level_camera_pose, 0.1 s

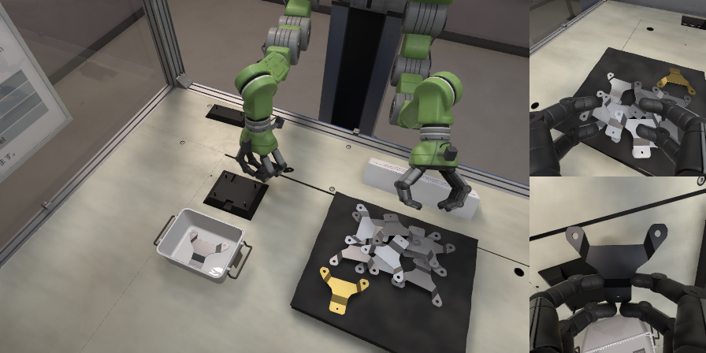R -36 743 569, 0 97 -23, 77 -14 -62, 28, tips 18 -22 131, 18 22 131, -18 9 126, -18 -9 126. L 338 677 413, -6 64 -76, -100 0 8, 46, tips 18 31 131, 18 -31 131, -18 -31 131, -18 31 131. Camera 824, -3 80 61, 100 3 0
R491686392500597477577486438028t500500500i500500500m500500500r500500500 L584669353494564424400500508046t500500500i500500500m500500500r500500500

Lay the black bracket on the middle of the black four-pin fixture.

R487685390500596472587486452014t500509496i500486494 L585669353494564424400500508046
